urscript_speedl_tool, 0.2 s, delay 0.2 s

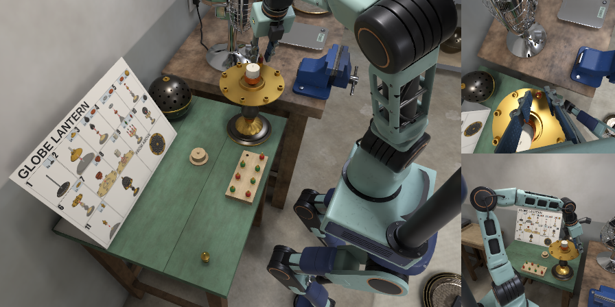R 88 560 796, -9 94 31, 96 0 26, 32. Camera 799, 0 79 61, 100 0 0

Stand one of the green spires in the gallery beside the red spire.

speedl(in_tool([-0.014, -0.009, -0.098, 0.00, 0.00, 0.00]), a=5)
rq_move(196)
